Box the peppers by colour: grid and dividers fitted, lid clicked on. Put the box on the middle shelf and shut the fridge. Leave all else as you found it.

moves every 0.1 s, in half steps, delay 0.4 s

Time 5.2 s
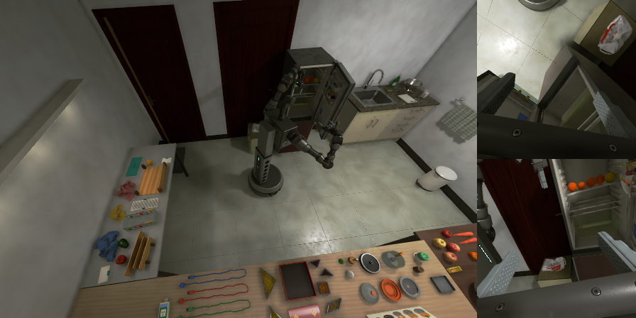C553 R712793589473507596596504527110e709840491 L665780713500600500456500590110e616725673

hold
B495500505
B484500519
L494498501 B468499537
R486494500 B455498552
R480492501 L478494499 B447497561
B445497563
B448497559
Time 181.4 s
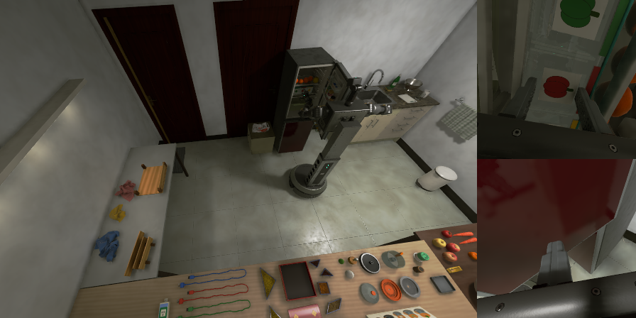C553 R812874700426552543551500586000e908802643 L718829798490497599500400497055e691833675

hold
hold
L502500471
L504500439
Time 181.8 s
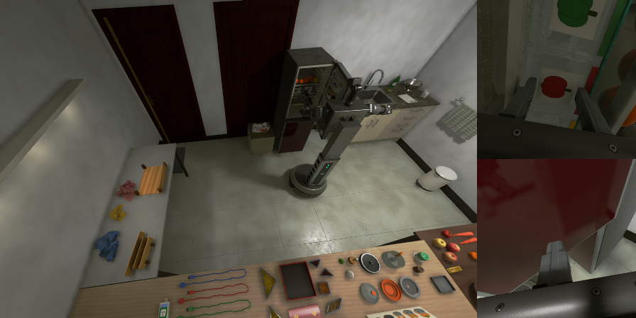C553 R812875700426552543551500586000e908802643 L717829803490497599500400497055e695828679

L504500411
L507498396
L510500390
L510500390
L506502392e467540448
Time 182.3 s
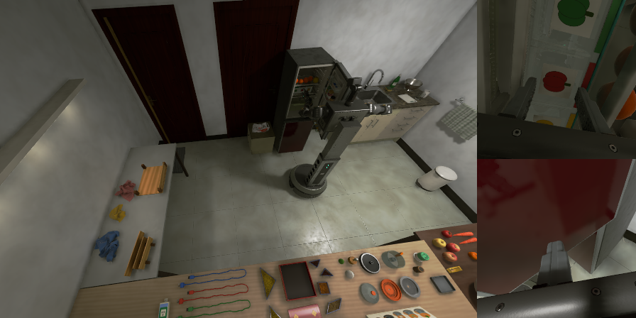C553 R812875700426552543551500586000e908802643 L718829798490498599500400498055e691833675

L498508393500502502500
L477520400501506508500
R496500501500498500500 L458532409500510512500
R478504505500490500500 L445542416498512514500
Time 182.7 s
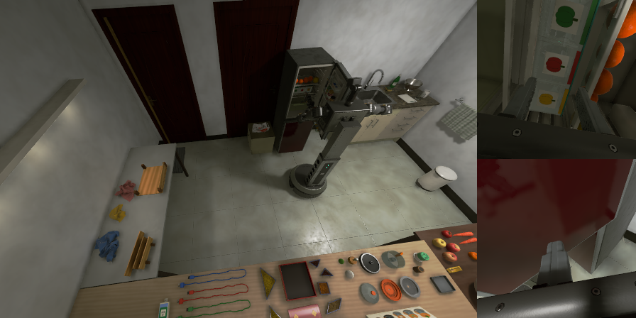C553 R812874700426552543551500586000e908802643 L720829775490498599500400498055e683845663

R459510511500482500500 L441546421498514514500
R446514515500474500500 L440550423494516515500
R442516518500470498500 L438550425492514513500
R449512513500476498500 L438552423489514511500e394466431
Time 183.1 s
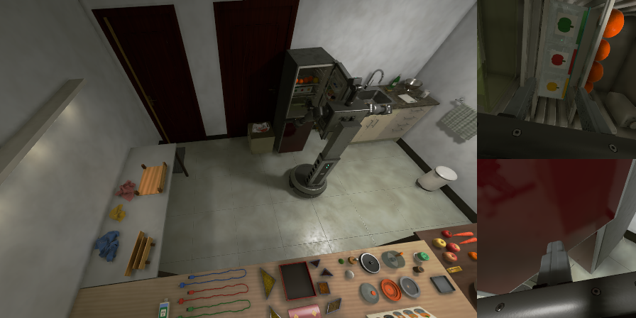C553 R812875700426552543550500587000e908802643 L717833753495498600505400498055e671851650

R465506507500486500500 L439552421487512512500e401456434
R476502501 L439550419483510512500
R482500498500500500500 L441550421481510513500
R484500498 L440550423481508511500
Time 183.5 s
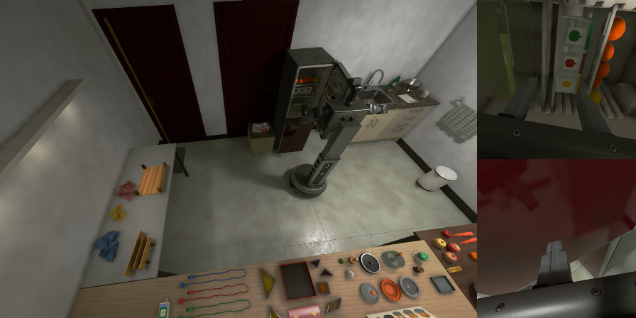C553 R803877702420552532537500593000e901807652 L706842739504502600514401501055e648850634

R482500498500502500500 L438552423479506509500
R482500500 L438552423477504507500
R482500500500502500500 L438552423475502507500
R482500500 L438552423474500505500
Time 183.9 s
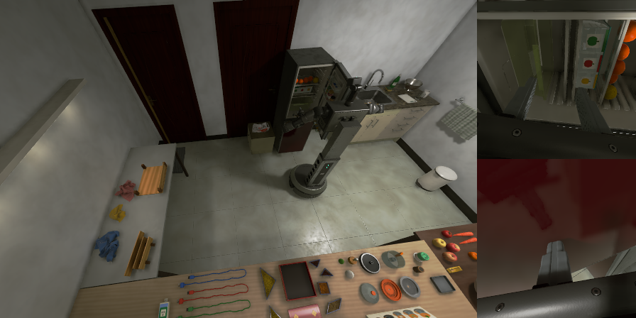C553 R796878704418552524528500596000e898809657 L693853722512513598523403510055e629840620

R480500501500502500500 L437552421472498506500
R480500501 L435552422472496504500
R482500500500502500500 L438552423472494504500
R482500500 L447544436476494503500
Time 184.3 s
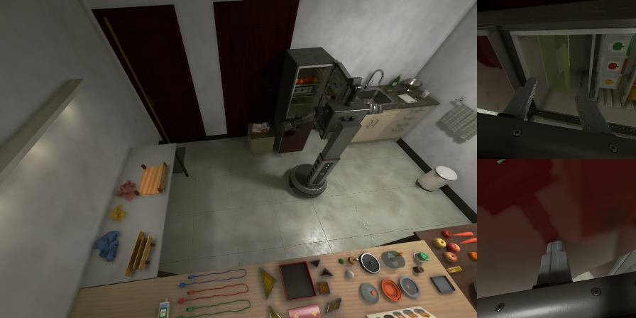C553 R792878704418552525530500595000e896811658 L678865703514532594530408527055e615827608

R482498498500502500500 L462530453482494502500
L479516477490496501500
R496500501 L493506493
hold
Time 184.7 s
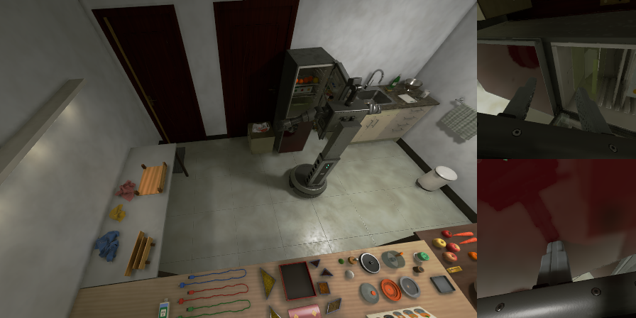C553 R788878704419552526531500595000e894813660 L667875688512548587532415543055e607813600

hold
hold
hold
hold
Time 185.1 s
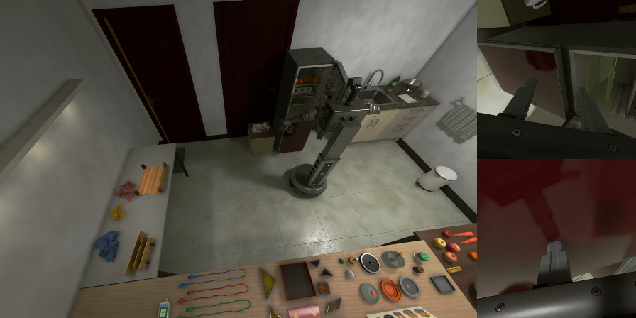C553 R785878704419552527532500595000e893814660 L660881680508558581531421553055e605808598

R502502500
hold
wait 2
R494498501
R484496500502502500500
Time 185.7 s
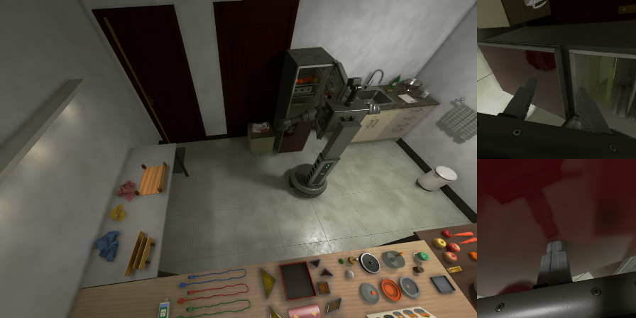C553 R785878704419552527532500595000e893814660 L660880680508557581531421553055e605808599

R472496500502504500500
R462500501500506500500
R446500503500506502500
R434500507500508500500e459528528
R425500512500510500500e448530535
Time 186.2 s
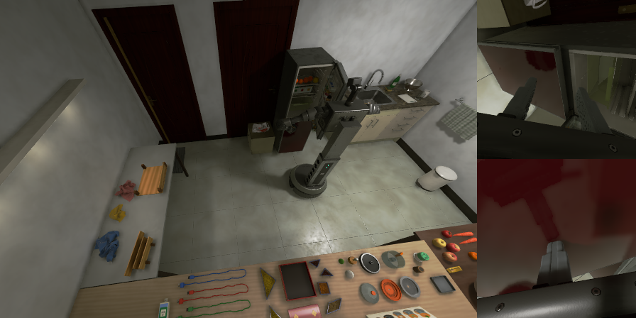C553 R785878704419552527532500595000e892815661 L660880680508557581531421553055e605808599

R417498517500510500500
R416498523498512502500
R417498529500512502500
R420498535500512500500
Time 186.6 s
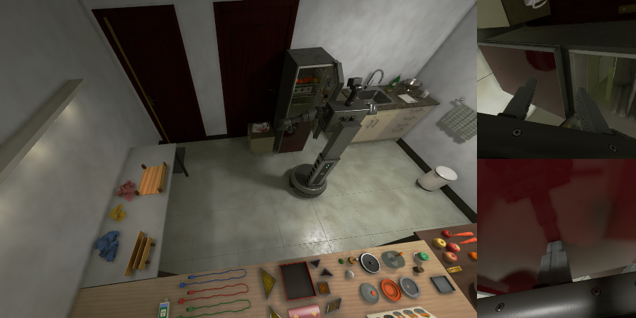C553 R775878705421552532538499593000e886820664 L660880680508557581531421553055e605808599

R422500538500512500500
R425500544500512500500
R428500550500514500500
R433498555500514500500
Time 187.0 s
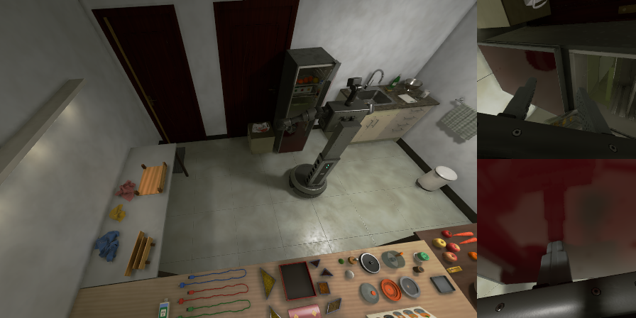C553 R758878709424552539546500589000e872827672 L660880680508558581531421553055e605808599

R435498559500512502500
R442498564500512502500
R448498565500514500500
R456500564500512498500
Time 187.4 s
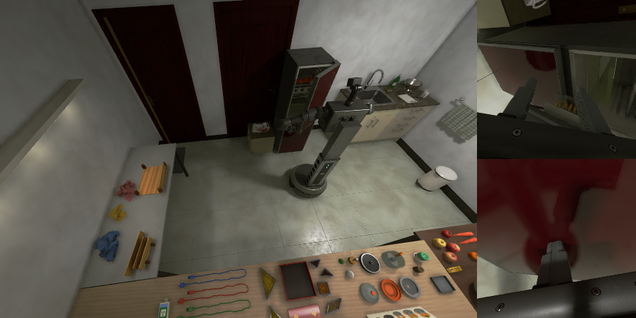C553 R742878718428552546554500584000e856832678 L660880680508558581531421553055e605808599

R462500561500512500500
R471500554502510500500
R476498548502508500500
R483498541500508500500
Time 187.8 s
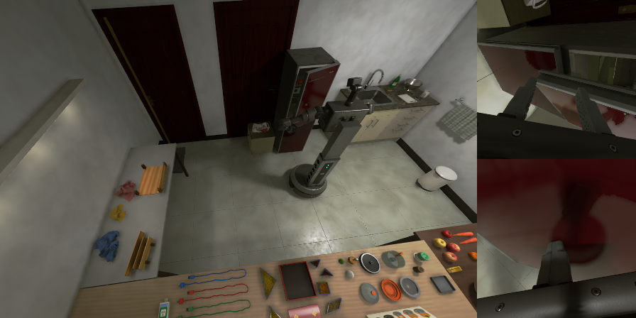C553 R729878732432552552561500579000e840833683 L660880680508557581531421553055e605808599

R488498534500506500500
R491500527500504500500
R493500521500504500500
R496500517
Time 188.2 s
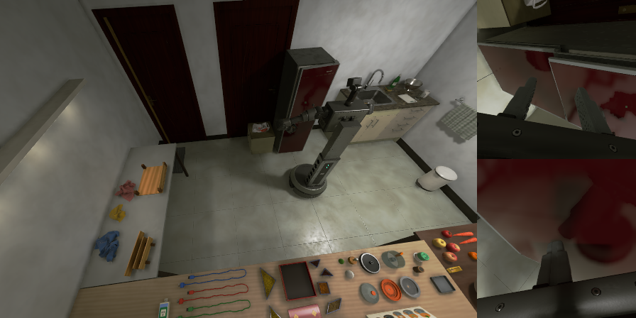C553 R722878743436552557567500574000e828832685 L660881680508558581531421553055e605808599

R496498513500502500500
R499500506
R499500504
hold
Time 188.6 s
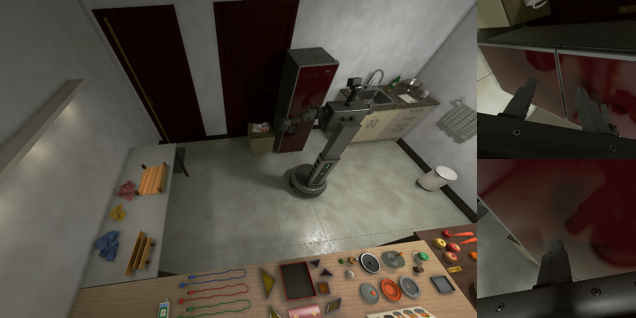C553 R720878750439552560570500572000e822830686 L660881680508557581531421553055e605808599

hold
R508494483500500500540
R517488461500500500540
R524484438500500500540
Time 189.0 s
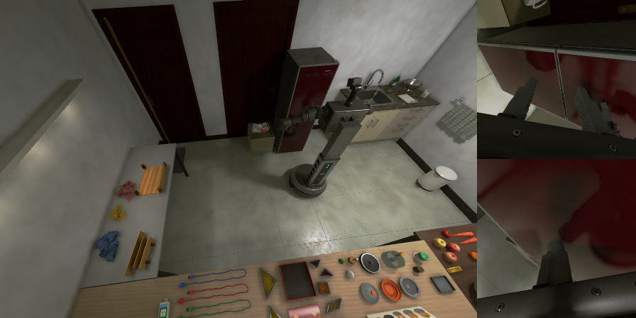C553 R719878751439552560570500571000e821830687 L660880680508557581531421553055e605808599

R531478425500500500540
R534476419500500500530
R530478423
R524482436
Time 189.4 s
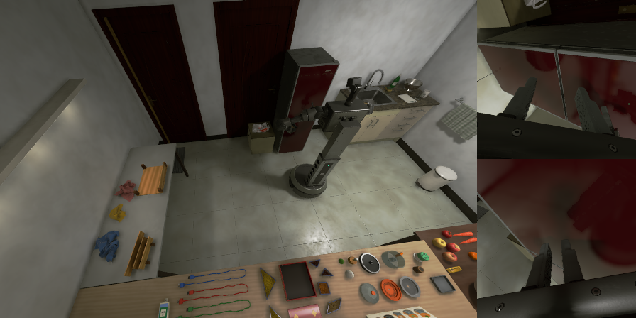C553 R721876746439552560570500571023e825831686 L659881680508558581531421553055e605808599

R518486453
R509494475
hold
R500500500
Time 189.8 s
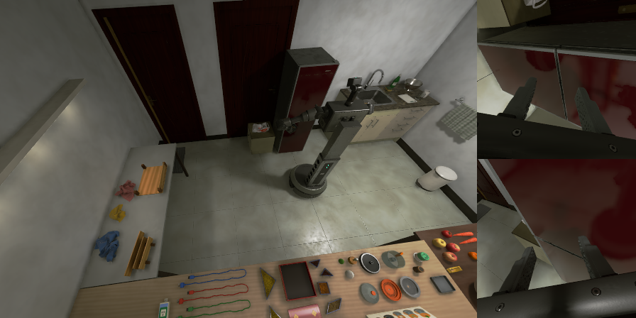C553 R728871730439552560570500571060e836833683 L660880680508557581531421553055e605808599

hold
hold
hold
hold
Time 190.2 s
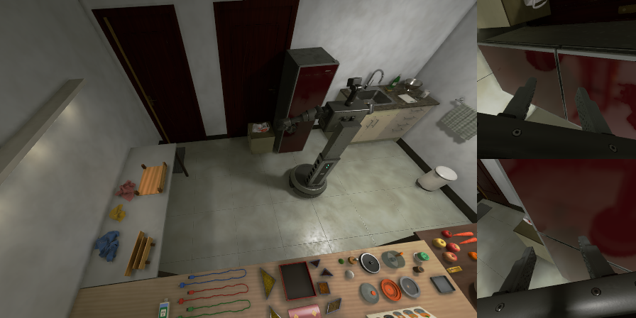C553 R730870725439552560570500571060e840834682 L660880680508557581531421553055e605808599

hold
hold
hold
hold
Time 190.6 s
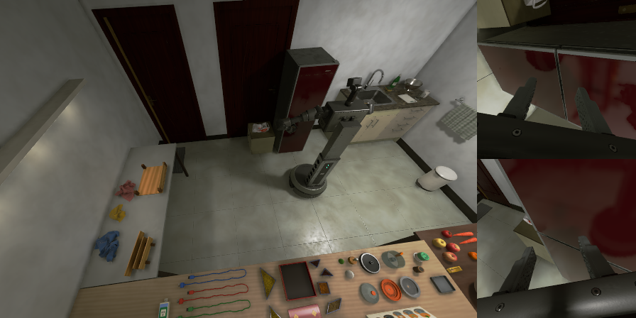C553 R730870725439552560570500571060e840834682 L660881680508557581531421553055e605808599

hold
hold
hold
hold
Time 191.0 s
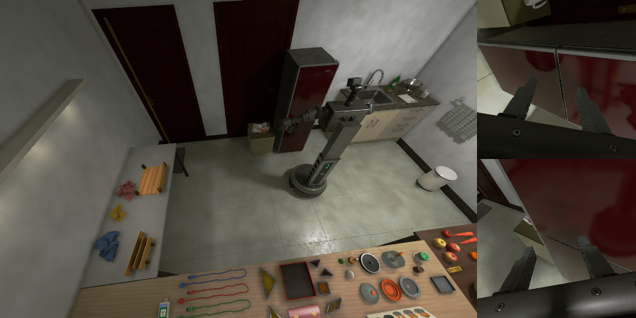C553 R730870725439552560570500571060e840834682 L660880680508557581531421553055e605808599

done
